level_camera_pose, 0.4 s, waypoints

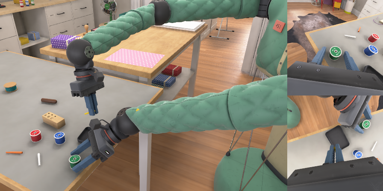R -173 470 694, 15 97 -21, -53 -10 -84, 6. L -206 551 537, -80 53 -28, -33 0 94, 58. Camera 573, 0 50 86, 100 -1 0
R457618423515597479447490416006 L449638384420553472467500594058

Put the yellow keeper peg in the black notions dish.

R457619425511598484449491414000
